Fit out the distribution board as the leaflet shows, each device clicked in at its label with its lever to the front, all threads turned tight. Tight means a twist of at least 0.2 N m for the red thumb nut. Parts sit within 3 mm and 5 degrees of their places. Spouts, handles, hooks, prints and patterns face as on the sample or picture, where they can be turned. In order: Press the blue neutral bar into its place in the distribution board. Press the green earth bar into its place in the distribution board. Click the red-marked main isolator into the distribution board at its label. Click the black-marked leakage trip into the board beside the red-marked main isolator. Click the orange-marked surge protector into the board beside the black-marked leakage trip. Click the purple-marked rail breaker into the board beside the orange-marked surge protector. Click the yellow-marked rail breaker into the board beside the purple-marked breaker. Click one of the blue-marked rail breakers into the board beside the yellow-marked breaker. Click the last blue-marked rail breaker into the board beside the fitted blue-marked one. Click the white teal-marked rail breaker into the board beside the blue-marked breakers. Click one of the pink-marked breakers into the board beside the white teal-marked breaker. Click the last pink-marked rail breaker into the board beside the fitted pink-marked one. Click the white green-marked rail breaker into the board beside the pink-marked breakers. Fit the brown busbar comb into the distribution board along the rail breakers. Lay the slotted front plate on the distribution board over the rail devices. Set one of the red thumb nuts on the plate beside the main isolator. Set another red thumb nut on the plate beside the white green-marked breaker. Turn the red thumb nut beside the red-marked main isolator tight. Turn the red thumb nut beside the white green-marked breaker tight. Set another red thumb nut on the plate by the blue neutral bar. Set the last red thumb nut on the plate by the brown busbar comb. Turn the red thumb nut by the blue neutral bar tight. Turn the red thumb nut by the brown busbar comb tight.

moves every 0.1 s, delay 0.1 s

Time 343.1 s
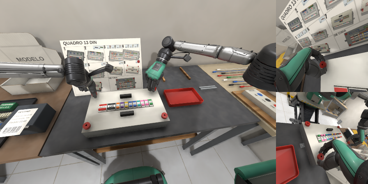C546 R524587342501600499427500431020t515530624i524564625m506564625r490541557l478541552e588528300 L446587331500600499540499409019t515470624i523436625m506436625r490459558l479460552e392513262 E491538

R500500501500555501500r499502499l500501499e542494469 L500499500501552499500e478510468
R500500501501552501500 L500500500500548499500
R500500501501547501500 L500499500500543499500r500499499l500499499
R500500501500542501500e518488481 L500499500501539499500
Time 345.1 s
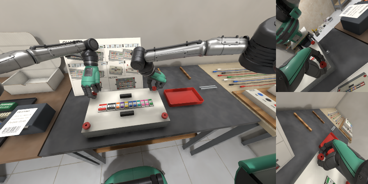C546 R524587342500600501595500532019t514530624i523563625m506564625r490543556l478542551e577516302 L445587331502600500503500600019t515470624i523436625m506436625r490457556l478458551e414529282 E491538

Rt500499500i500501500m500501500 Lt500501500i500499500m500499500
R501499499499501500500t500498500i500501500m500501500 Lt500501500i500499500m500498500
Rt500498500i500502500m500502500 Lt500502500i500498500m500498500
Rt500498500i500502500m500503500 Lt500502500i500497500m500497500
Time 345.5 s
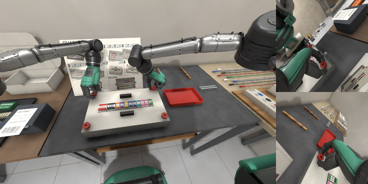C546 R524587342500600500598500520023t514527624i524565625m506566625r490543556l478542551e573515303 L445587331501600500515500599023t515473625i523435625m506435625r490457556l478458551e416528283 E491538

Rt500495500i500505500m500505500r500499502l500499501 Lt500505500i500495500m500495500r500501502l500501501
Rt501496500r500498504l500498504 Ll500502504
Rr500499503l501497504 Lm500497500r500502506l501503504
Ri500502501r500499506l501499505 Lr500501504l501501505
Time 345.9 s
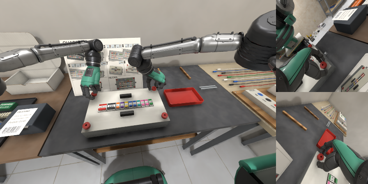C546 R524587342500600500598500520032t514523625i524570625m506570625r490541558l478540553e573515303 L445587331500600500515500599032t515477625i524430625m506430625r490458558l478460553e416527283 E491538

Lm500499500
Rr500500504l500500502 Lr500500502l500500502
Rr500500502l500500502 Lr500500502l500500502
Rr500500502 Li500499501r500500502
Rt501500500l501500502 Lr500500502l500500502
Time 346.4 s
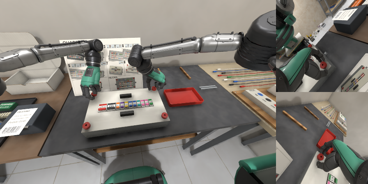C546 R524587342500600500598500521034t514523624i524571626m506571625r490541564l478539557e573515303 L445587331500600500515500599034t515478625i524429625m506429625r490459563l478461557e416527283 E491538

R500500500500497500500t501498500i500502500m500502501r500500502 L500500500500497500500t500501500i500498500m500498500r500500502
R500499500500485500500r500499501 L500499500500485500500l501500501
R500498500500471500500m500502500l500500501e517491492 L500498500500471500500m500499500r500501501l501500501
R501498499500456500500 L500498499500456500500r500501501e480503490
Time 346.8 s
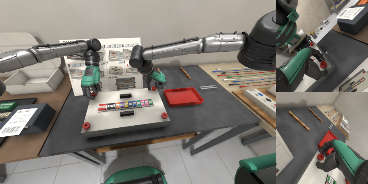C546 R524587342500600500594500535037t515521625i524573626m506572626r490540566l479539559e574515302 L445586331500600500499500600036t515479625i524427625m506427625r490459565l479461559e415528283 E491538

R501498499500446500500 L500498499500445500500
R500498499500441500500e547497476 L500497499500441500500e462500475
R500499500500441500500 L500499499500440500500
R500499500500442501500e549509469 L500499499500440500500e458497463
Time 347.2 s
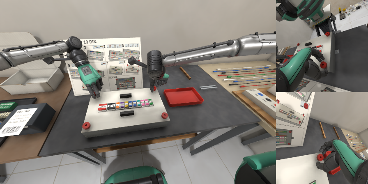C546 R524586342500600500540500592038t515521625i524573626m506573625r490540566l478539560e590511295 L445586331499600500428499569037t515479625i524427625m506427625r490460566l479461560e404529276 E491538

R501500500500444501500 L500499499500441500500
R501499500501448501500 L500499499500445500500
R501500500500452501500e524510479 L500500499501448499500e473493462
R501500501500457501500 L500499500501453500500
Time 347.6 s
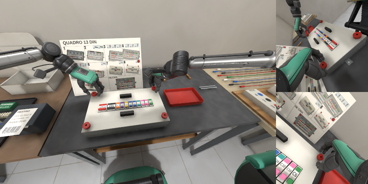C546 R524586342501600500462500592038t515521625i524573626m506573625r490540566l478539560e607516283 L445586331499600499400499492037t515479625i524427625m506427625r490460566l479461560e387528261 E491538

R501499501500461501500 L500499500501457500500
R501499501500462501500e505515499 L501500500501459500500e490487478
R500499502500462501500e501524504 L501500499501461500500
R501501501500462500500e497526509 L501499499500462500500
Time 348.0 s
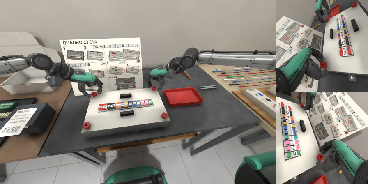C546 R524586342500600500417500555038t515521625i524573626m506573625r490540566l478539560e612520280 L445586331499600500425500434037t515479625i524427625m506427625r490460566l479461560e381523249 E491538

R501501500500461500500 L501500499499462500500e500495498
R500500500500459500500 L500500500500462500500e500505503
R499499501500454500500 L499500501500458500500
R499500500500448500500 L500500502500452501500
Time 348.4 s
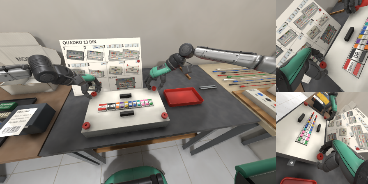C546 R524586342500600500401500490038t515521625i524573626m506573625r490540566l478539560e605529288 L446586330500600499480499402037t515479625i524427625m506427625r490460566l479461560e381521248 E491538

R500500500500444500500 L501499502500448501500
R500500500500442500500e453501531 L501499501501445501500
R499500500500441499500 L500500501500442501500
R500500500500440499500t500502500i500498500m500499500e448494523 L500500501500441501500t500499500m500501500e539494544
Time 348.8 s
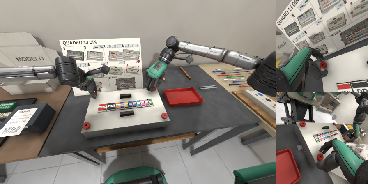C546 R524586342499600500433499426038t515521625i524573626m506573625r490540566l478539560e592531297 L446586331501600500547500412037t515479625i524427625m506427625r490460566l479461560e387519258 E491538

R500501500500440499500t500504500i500497500 L500501499499440501500t500497499e543496541
R500500500501440499500t500501500i500498500m500498500 L500500499499440501500t500499500
R501501500501448498500e469495507 L501501499499448501500t500497499m500501499e536498527
R501501500501459498500t500501500i500497500 L501502499498459501500t500492499i500503500m500504499r500499498l500500498e532488518
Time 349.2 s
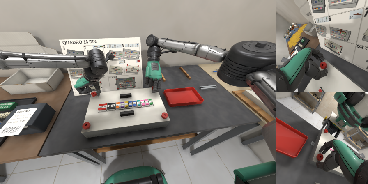C546 R524586342498600499514499401033t515523625i524571626m506572625r490540566l478539560e573530305 L445586331501600501598499479034t515477624i524427625m506428625r490460566l479461560e403518274 E491538

R501500500501474498500t500507500i500493500m500494500e489492501 L501500499499474501500t500498500i500502500m500503500r500499500l500501500e522487510
Rt500512500m500489500 Lt500494501i500507501m500508501r500500501l500500501
Ri500493500m500489500 L500498500500498500500t500493501i500511500m500510501l500500501
R500501499500500500500t500499500i500494500m500495500 Lt500497500i500511500m500505500
